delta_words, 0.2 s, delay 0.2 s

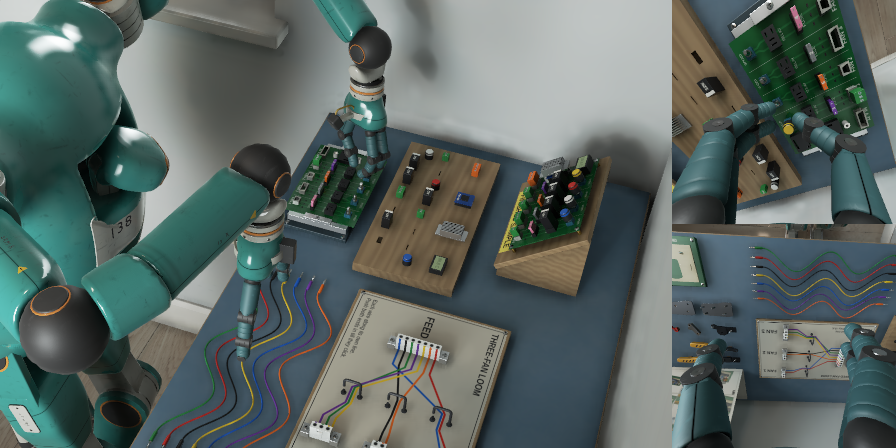R -48 1096 1016, 0 100 0, 24 0 97, 126, tips 0 -75 146, 12 74 147, -12 74 147. L 106 1283 1550, -1 99 -10, -63 7 77, 17, tips 0 18 145, 12 -17 147, -12 -16 147. Base. Camera 1357, 3 68 73, 100 -5 0

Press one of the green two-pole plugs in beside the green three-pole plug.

R right 0 tipaway 0 L right 75 down 7 near 53 tipnear 4 tipleft 1 open 1t500500500i500500500m500499500 B500500500
